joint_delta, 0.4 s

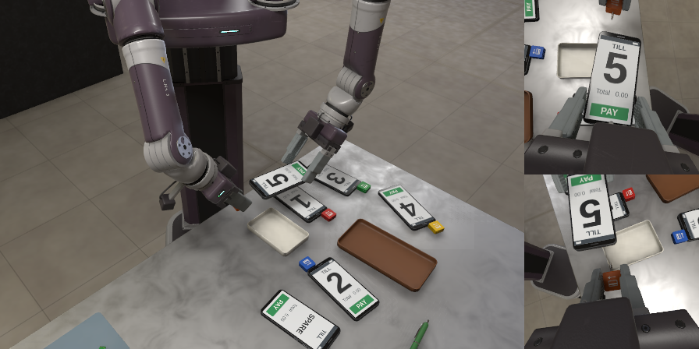R joints -14 88 -13 66 -135 -57 48, 510 56 957, -26 54 -80, 91 43 0, 25. L joints 23 65 3 114 -86 -38 -3, 423 197 957, 26 -55 -79, -91 -43 0, 67. Torso joints 888. Camera 1180 5 1592, -76 11 -65, 13 99 1

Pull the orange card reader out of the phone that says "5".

R510503500493493493499489 L501501500500499499499488
